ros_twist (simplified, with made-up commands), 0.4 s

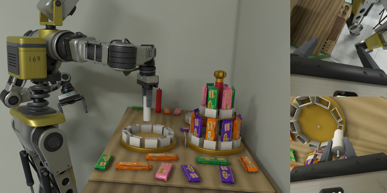R 287 -362 1006, 4 -1 -100, 30 95 0, 29. L 211 113 859, -5 -62 -78, -82 47 -32, 110. Base. Camera -538 -1291 1292, 64 74 -20, 76 -65 4

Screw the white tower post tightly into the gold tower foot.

right_twist: {linear: {x: -0.102, y: -0.146, z: -0.059}, angular: {x: 0.02, y: 0.08, z: 0.46}}
right_gripper: {position: 0.025}
left_twist: {linear: {x: 0.000, y: 0.000, z: 0.000}, angular: {x: 0.00, y: 0.00, z: 0.00}}
left_gripper: {position: 0.110}
cmd_vel: {linear: {x: 0.000, y: 0.000}, angular: {z: 0.000}}
